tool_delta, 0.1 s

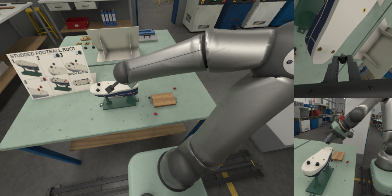R -110 407 447, -16 72 68, -71 -56 42, 17. Camera 632, 0 79 61, 100 0 0

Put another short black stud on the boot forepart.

R520518511488487474483
